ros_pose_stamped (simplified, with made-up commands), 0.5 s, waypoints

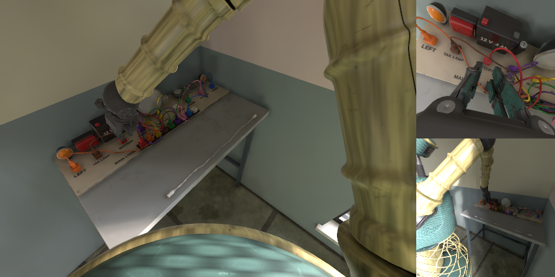R 566 332 117, 31 42 -85, 81 -59 1, 23. Base. Camera 128 4 566, 68 2 -73, 3 -100 0
pose: {position: {x: 0.5664, y: 0.3319, z: 0.1166}, orientation: {x: -0.857, y: -0.439, z: -0.244, w: 0.119}}
gripper: {position: 0.0233}
base: {forward: 0.0000, left: 0.0000, turn_left: 0.000}

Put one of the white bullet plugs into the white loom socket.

pose: {position: {x: 0.5393, y: 0.2888, z: 0.1923}, orientation: {x: -0.831, y: -0.526, z: -0.155, w: 0.095}}
base: {forward: -0.0001, left: 0.0000, turn_left: 0.000}
